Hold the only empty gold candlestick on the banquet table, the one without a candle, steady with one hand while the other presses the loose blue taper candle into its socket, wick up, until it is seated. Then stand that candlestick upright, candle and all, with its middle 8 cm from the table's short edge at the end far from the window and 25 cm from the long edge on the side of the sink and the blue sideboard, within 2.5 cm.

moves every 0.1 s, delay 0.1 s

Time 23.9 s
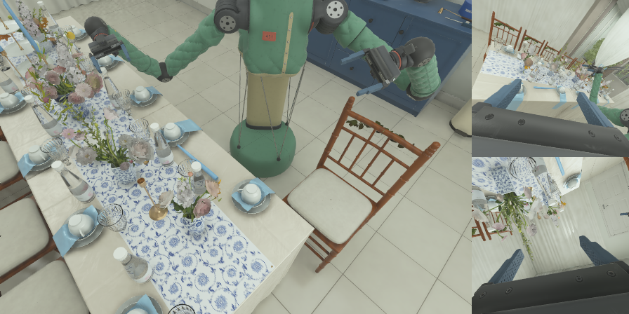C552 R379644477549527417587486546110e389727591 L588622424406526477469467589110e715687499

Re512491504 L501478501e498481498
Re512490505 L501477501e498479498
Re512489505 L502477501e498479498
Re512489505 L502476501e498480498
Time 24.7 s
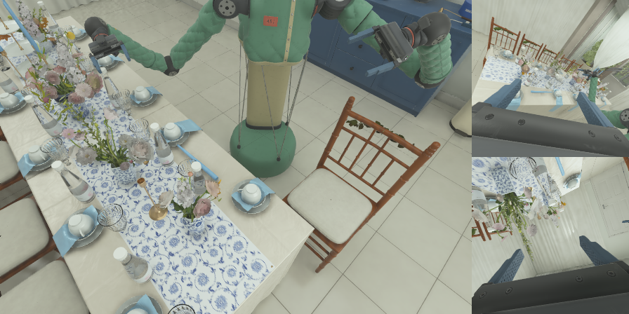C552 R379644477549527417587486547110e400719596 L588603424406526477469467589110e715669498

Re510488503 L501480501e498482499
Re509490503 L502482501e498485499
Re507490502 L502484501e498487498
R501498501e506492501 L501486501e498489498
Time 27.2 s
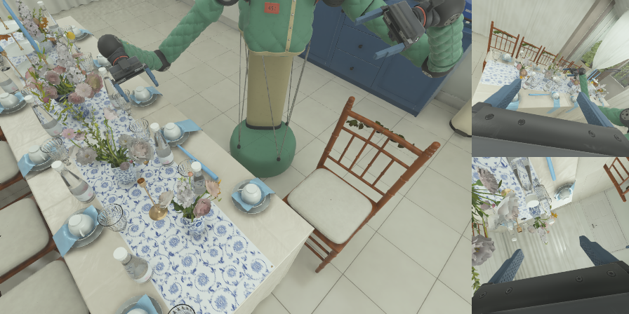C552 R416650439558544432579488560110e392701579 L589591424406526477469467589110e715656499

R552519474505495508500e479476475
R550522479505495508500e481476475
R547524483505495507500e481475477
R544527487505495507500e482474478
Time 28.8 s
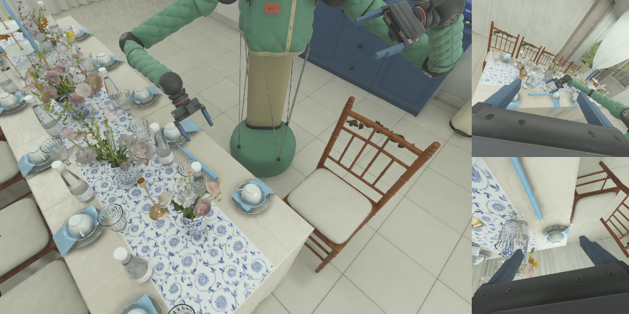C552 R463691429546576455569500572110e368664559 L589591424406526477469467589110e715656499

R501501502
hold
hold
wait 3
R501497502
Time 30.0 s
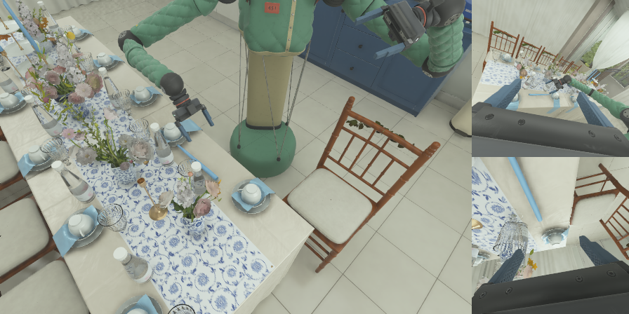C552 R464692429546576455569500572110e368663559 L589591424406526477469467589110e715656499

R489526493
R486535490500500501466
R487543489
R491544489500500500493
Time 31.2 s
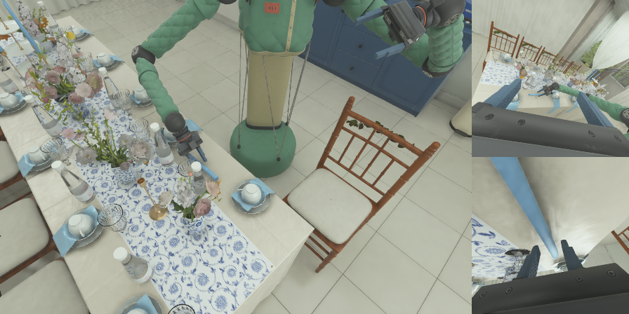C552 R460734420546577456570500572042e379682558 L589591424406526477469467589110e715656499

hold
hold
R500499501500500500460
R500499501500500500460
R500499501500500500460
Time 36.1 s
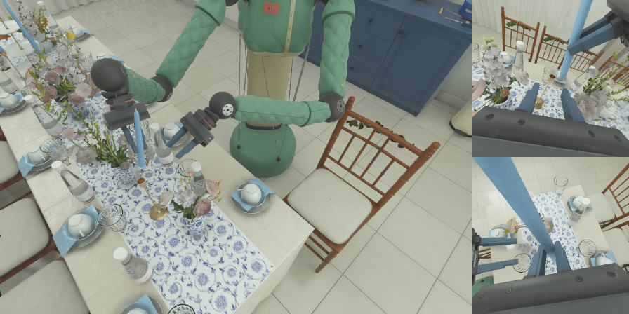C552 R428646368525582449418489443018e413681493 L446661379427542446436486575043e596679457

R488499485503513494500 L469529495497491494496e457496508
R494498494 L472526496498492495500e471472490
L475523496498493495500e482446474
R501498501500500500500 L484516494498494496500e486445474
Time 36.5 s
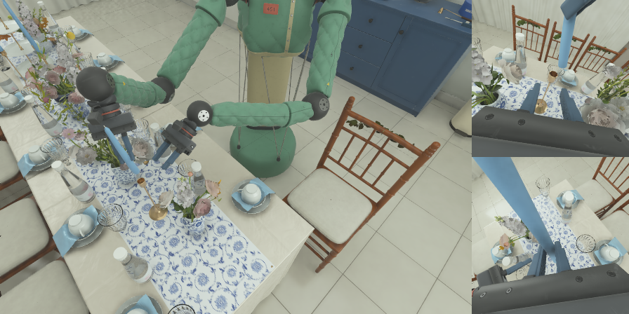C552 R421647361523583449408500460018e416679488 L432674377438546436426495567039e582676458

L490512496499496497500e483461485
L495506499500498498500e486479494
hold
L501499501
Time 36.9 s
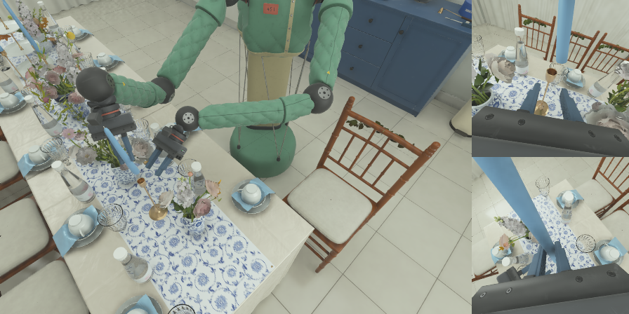C552 R421647360523583449408500460018e416679488 L427680374445547431422500563039e579660450

L502498501500500500500
R501498501
L501498501
R502499501 L500501499
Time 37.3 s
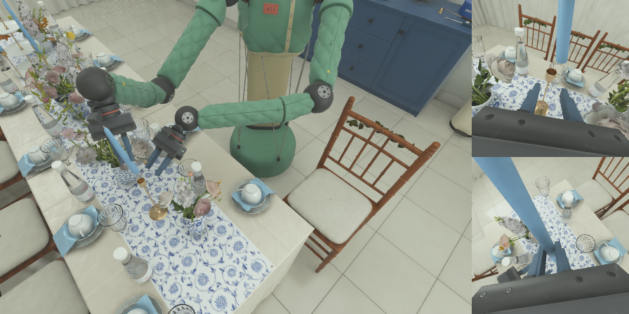C552 R421647360523583449408500460018e416679488 L427680374445547431422500562039e578659450

R502500501 L498505496500500500495
R502502501499500500500 L495512492e482499505
R501505501 L492518488500500500490e477497506
R501507501499500500500 L490521486e473497508
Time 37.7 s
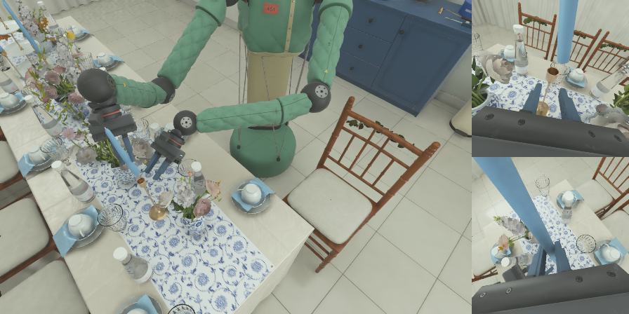C552 R421648360523582448408500460018e417679488 L425684371445547431422500562029e576659450

R502507501 L489521485500500500495e470498510
R503506501498500501500 L490517485e469493508
R503506501 L491512488e472486505
R502504502499500500500 L493507491e474486504
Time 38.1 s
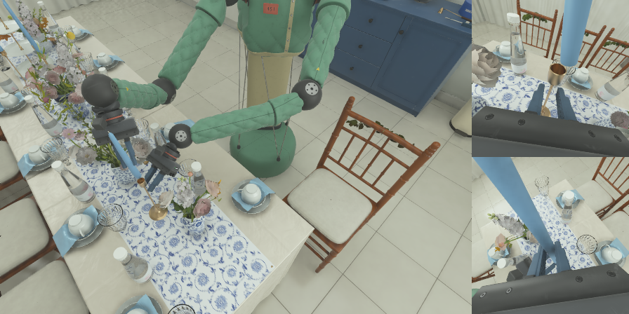C552 R422652360522582447408499460018e417682490 L420693365445547431422500562024e568658452

R502502501 L495504495e477492506
L499502497e482497507
R502498501 L500499500500500500497e485499506
L501498502500500500497e487499505
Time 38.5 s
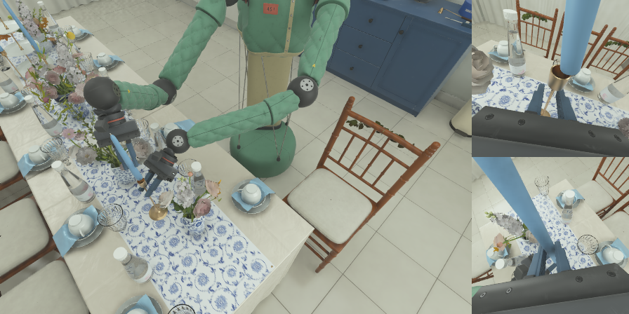C552 R422654360522581446408499460018e417683491 L418696362445547431422500562024e564654453

L501498502500500500476
hold
hold
R501498501
hold
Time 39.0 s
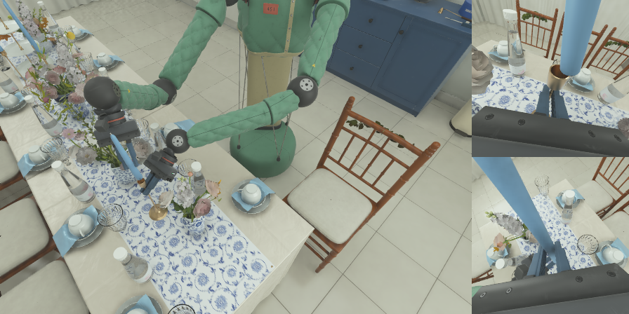C552 R422654360522581446408499460018e417683491 L418695362445547431422500562006e563654453

hold
hold
L501498502
hold
R502497501
hold
R502497502
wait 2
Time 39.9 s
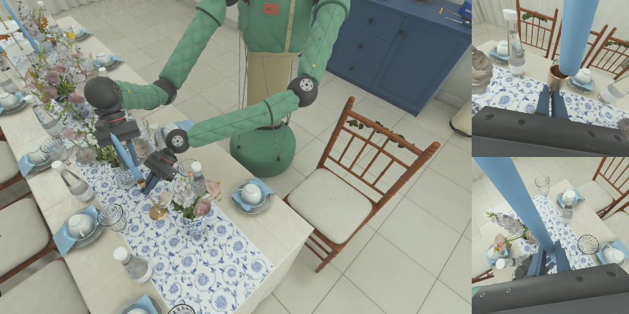C552 R422654360522581446408499460018e417683491 L418695362445547431422500562006e563654453

R501500500
R500502500499500500500
R501503500
R501501500
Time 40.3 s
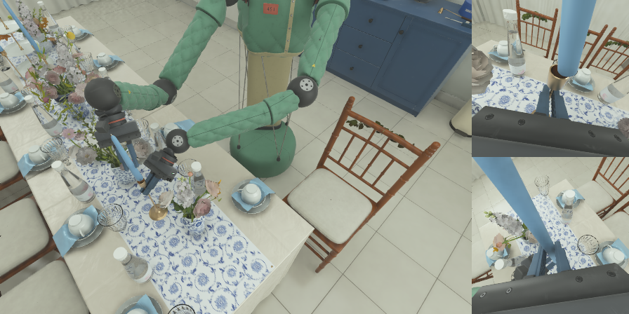C552 R422655360522581446408499460018e417684492 L418695362445547431422500562006e563654453

R502500499
R503499498
R503499498
R503499498
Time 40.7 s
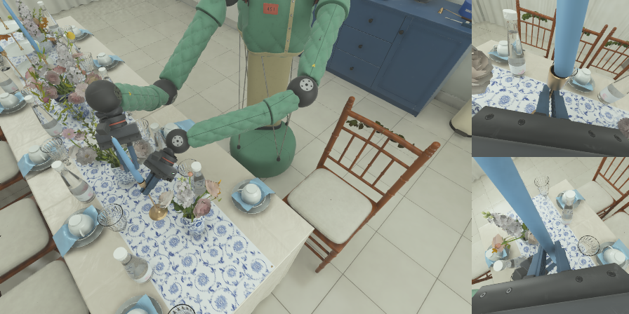C552 R422656359522581446408499460018e418684491 L418695362445547431422500562006e563654453

R502498499
R502498500499500499500
R500498503496500498500
R499499506493500497500
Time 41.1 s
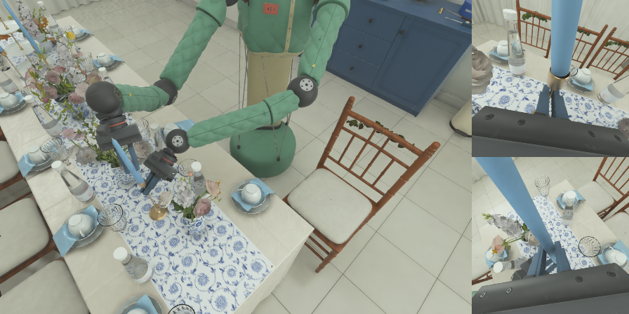C552 R423656358523580445408499460018e418684491 L418695362445547431422500562006e563654453

R498499509490500497500
R497499511489500496500
R497501511489500496500
R497503510490500496500
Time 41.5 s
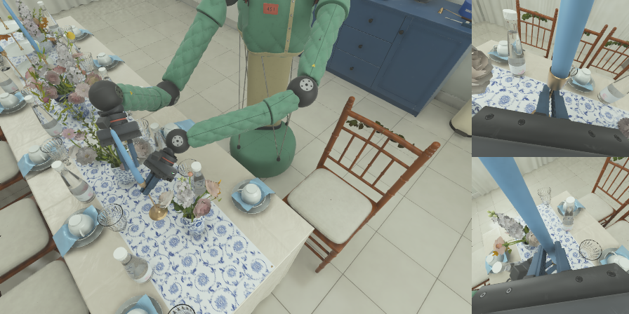C552 R421656362528569433408499460018e419693499 L418695362445547431422500562006e563654453

R498504507493500497500
R499503505495500498500 L502498501
R501503503
R501503501
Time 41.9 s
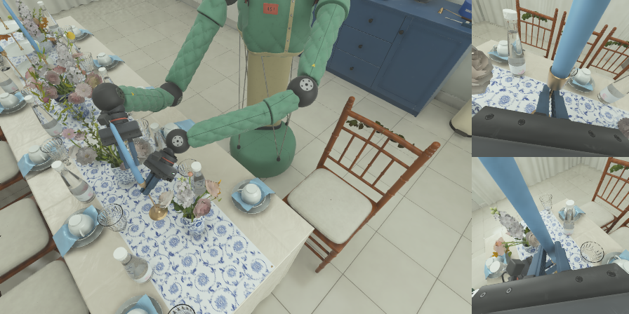C552 R420659364530563428408499460018e420698504 L418695362445547431422500562006e563654453

R501502500
R501503500
R501504500
R501505500
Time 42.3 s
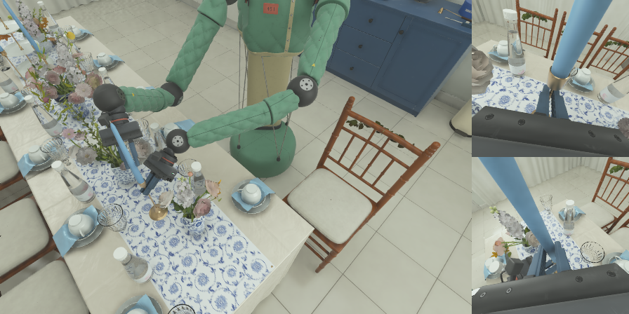C552 R420659364530562428408499460018e420698504 L418695362445547431422500562006e563654453

hold
L501498502
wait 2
R501498501500500500500
hold
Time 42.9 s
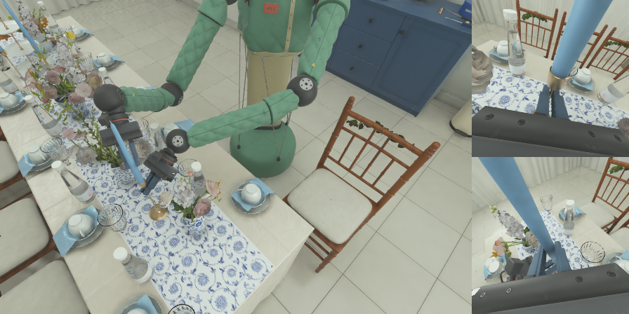C552 R420659364530562428408499460018e420699505 L418695362445547431422500562006e563654453

hold
hold
L502498502
R501497502
hold
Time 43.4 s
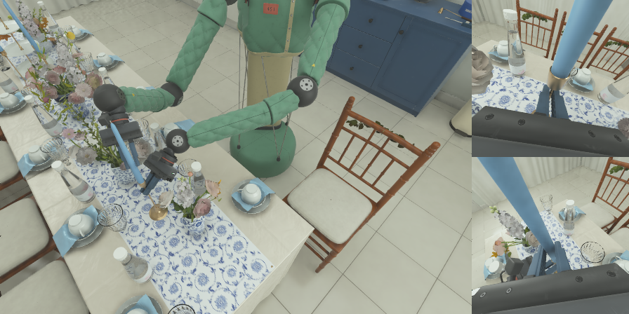C552 R420659364530562428408499460018e420699505 L418695362445547431422500562006e563654453

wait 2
R501497501500500500524
hold
L501498501
hold
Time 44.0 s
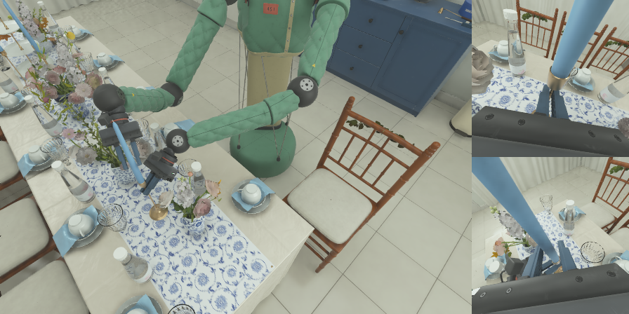C552 R420659364530562428408499460040e420699505 L418695362445547431422500562006e564654453

hold
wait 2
R500500505
R497500511501500501505
R493494521500500500500
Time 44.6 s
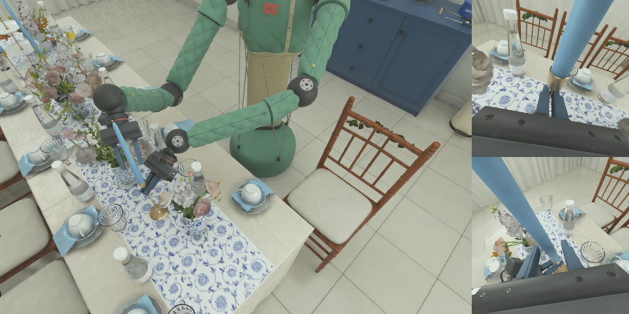C552 R420659365530562428408499460042e420699505 L418695362445547431422500562006e563654453

R489485529499500500508
R487478536 L501495502
R486472539 L501490502
R486466541 L501479501
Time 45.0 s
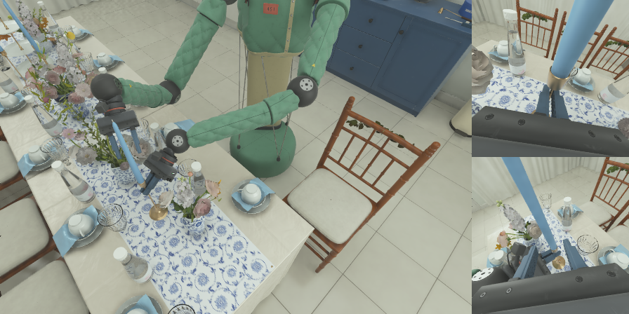C552 R415655375530562428408498461050e415700512 L418695362445547431422500562006e563654453

R487463541500500500504 L502468501
R488463539 L502457502
R489465536e487492505 L503448502
R491474527 L502444501
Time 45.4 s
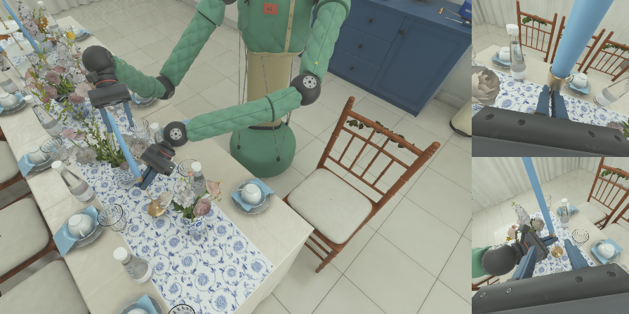C552 R409642392530562427408498461054e408697518 L418684362445547431422500562006e565649450

R495482518 L502443501e495469493
R498490509 L504442503
L508443506
L515448512
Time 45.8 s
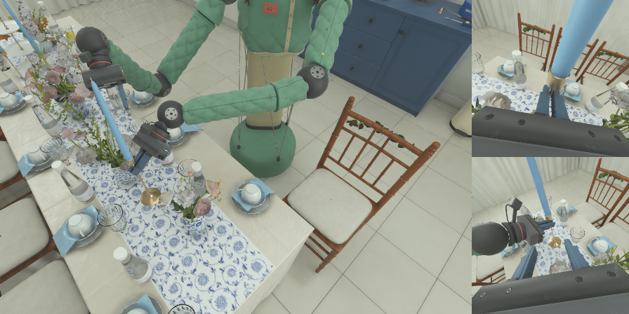C552 R406634400530562427408498461054e404695519 L419661362445547431422500562006e568637445

L521451517
L527454522
L530457525
R501498502 L532458526e526485491
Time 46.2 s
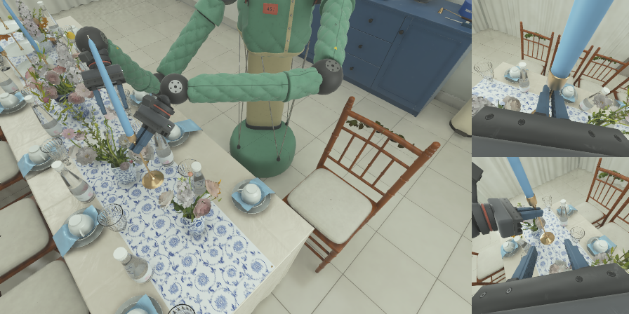C552 R406634400530562428408499461054e404695519 L426641369445547431422500562006e578629441

L532458527
L533459525
L534462522
L539469512499499500500
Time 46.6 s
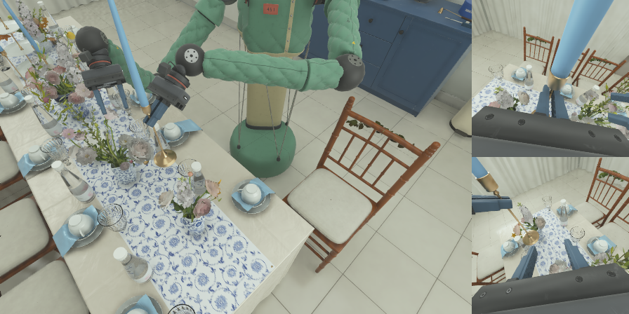C552 R406634400530562428408499461054e404696519 L439625379445547431422500562006e592623437

L544479502
L549489490e539501498
L552495483e540502499
L555498479e544505501
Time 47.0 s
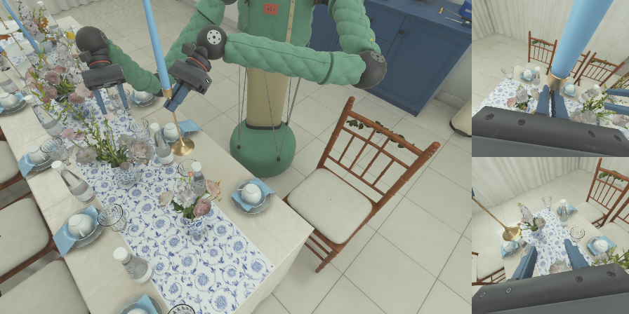C552 R406634400530562428408499461054e404695519 L456616381446547430421501562006e608620435

L553500479500499501500e539505502
L553499479
L551500479500499500500
L548505478
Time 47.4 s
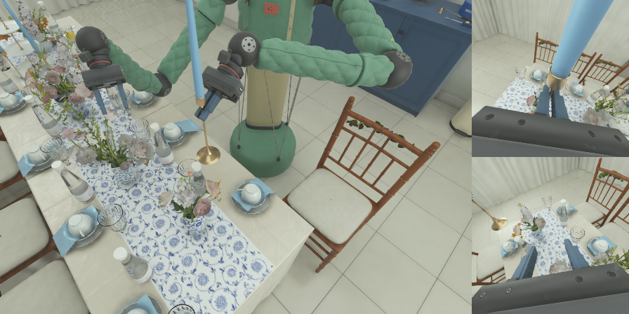C552 R406634400530562428408499461054e404696520 L481616370446547430421500561006e632621437

R501498501 L540512476
L530524472
L521534470e507517504
L515540469
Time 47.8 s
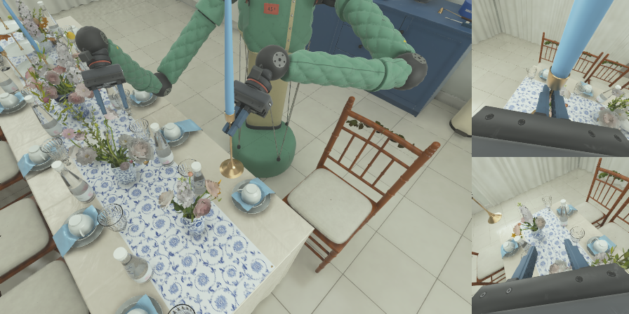C552 R406634400530562428408498461054e404696520 L494622361446547430421500561006e641625439

L514541468500499500500
L513543470
L513542470e492519502
L513542469e490516501
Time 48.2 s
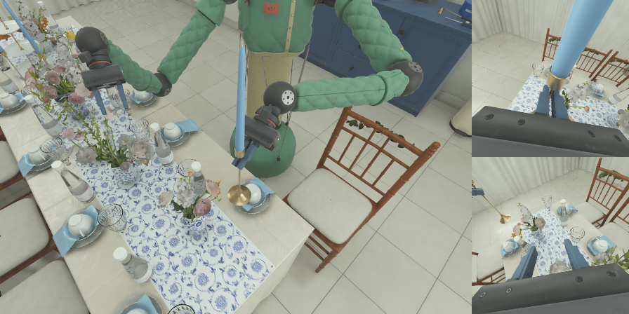C552 R406634400530562428408499461054e404695520 L501643346447547430420500560006e642635441

L513541469e488516501
L513543469e485518501
R501498501 L513542469e483517501
L513542470500499500500e481514500
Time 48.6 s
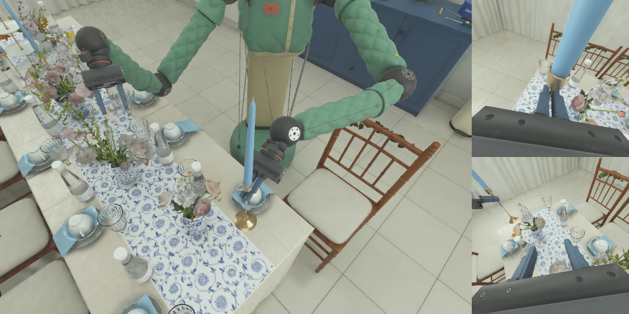C552 R406634400530562428408498461054e404695520 L505659334447547430420500560006e641640442

L513542472
L512541478
L511539485
L511537492
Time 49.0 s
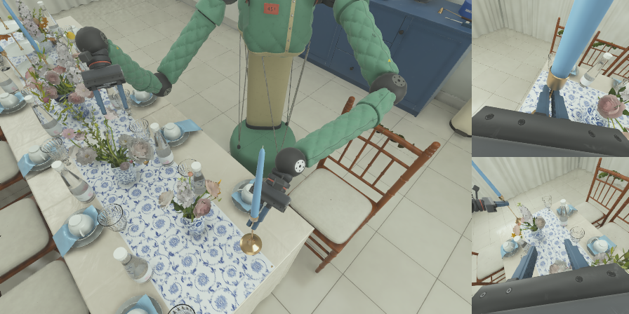C552 R406634400530562428408499461054e404695520 L510677321447547429420500560006e636646443

L509533496e487512502
L507527499
L504519500
L502511502
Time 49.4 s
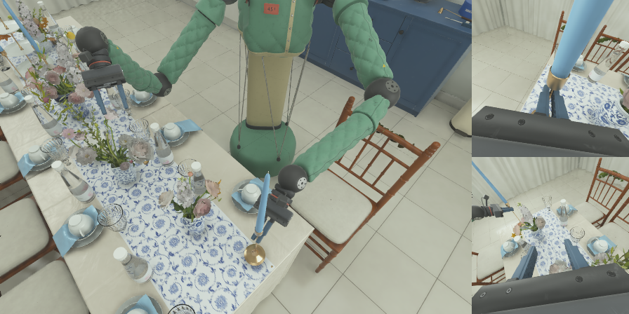C552 R406634400530562428408499461054e404696520 L513693318447547429420500560006e634653445

L501505502
L501501502
hold
hold
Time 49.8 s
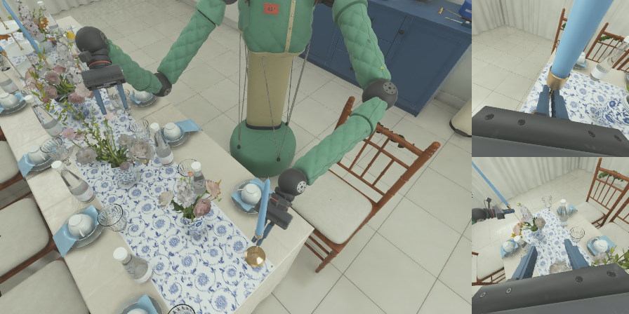C552 R406634400530562428408499461054e404695520 L514695318447547429420500560006e634654445

L501498501
hold
hold
hold
L501497502
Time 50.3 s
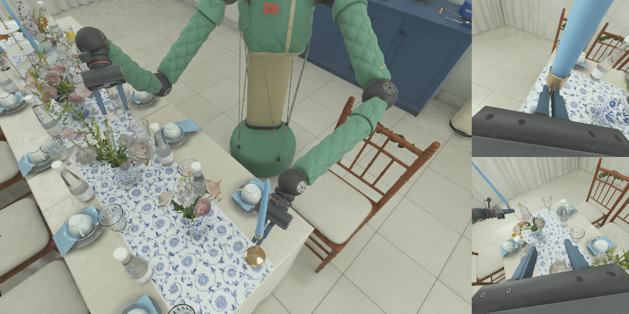C552 R406634400530562428408499461054e404696520 L514695318447547429420500560006e634654445

hold
L501497502
hold
hold
L501498502500500500530
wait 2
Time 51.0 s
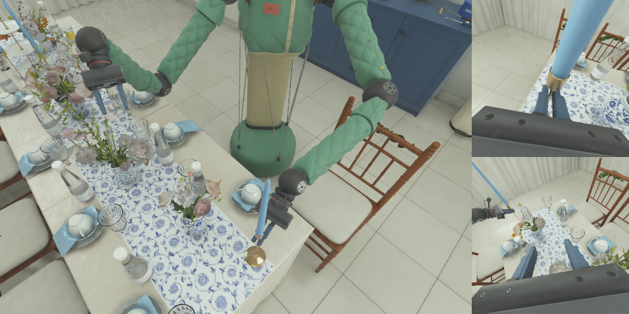C552 R406634400530562428408499461054e404696520 L514695318447547429420500560020e634654445

hold
L502499504
L505499508
L510497514500500500504
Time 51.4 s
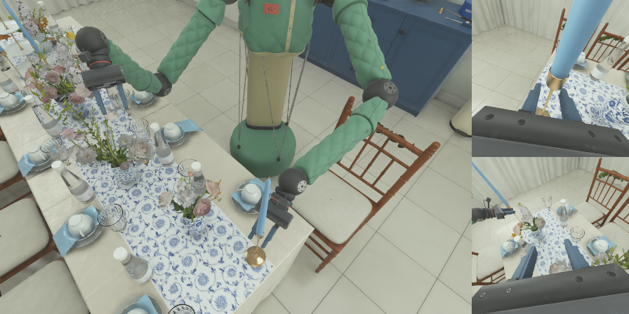C552 R406634400530562428408499461054e404696520 L514695319448547429420500559036e634654445

L515494521
L520487527500500500508
L523482532e530501508
L524477533500500500503e533495508
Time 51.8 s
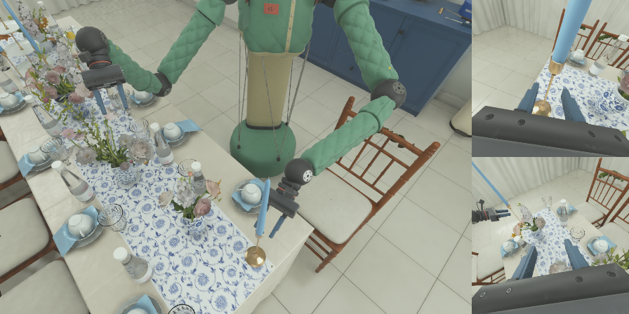C552 R406634400530562428408499461054e404696520 L521692328448547429419500559044e644657449

L524473533
L521475528
L515481521500501501500
L509488513
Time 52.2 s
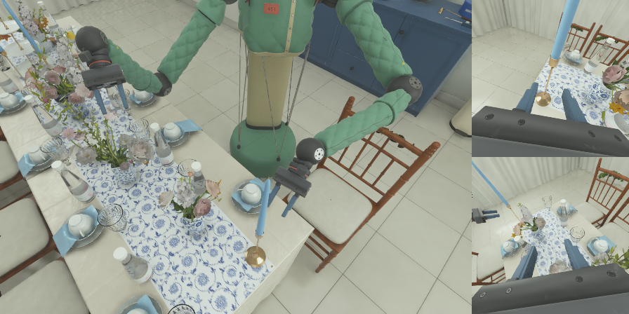C552 R406634400530562428408499461054e404696520 L529683340448547429419500559047e660655453

hold
L501497502500500500500
hold
hold
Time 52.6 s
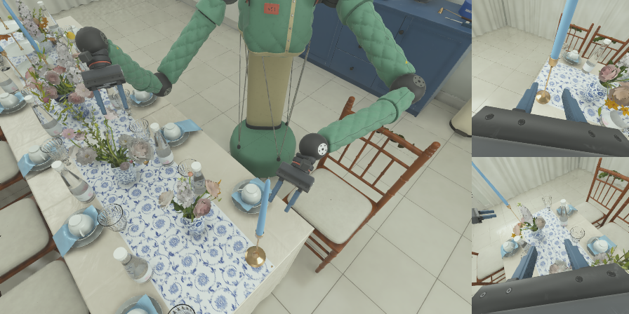C552 R406634400530562428408499461054e404696520 L531681342447547429420500560047e663655455

L501498501
hold
hold
hold
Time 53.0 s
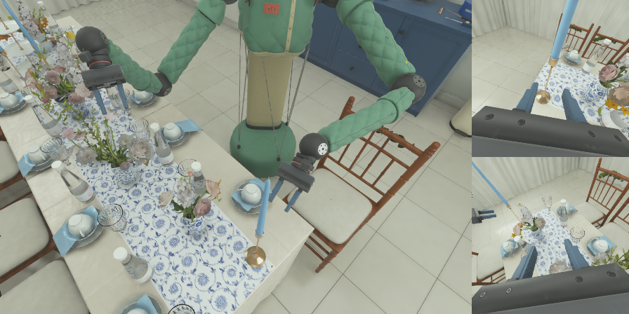C552 R406634400530562428408499461054e404696520 L531681342447547429420500560047e663655455

hold
hold
hold
hold
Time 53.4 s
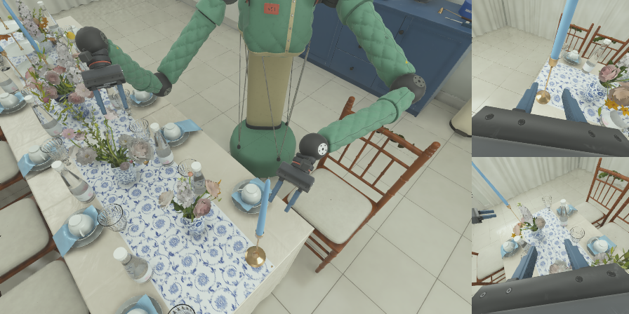C552 R406634400530562428408499461054e404696520 L531681342447547429420500560047e663655455

done
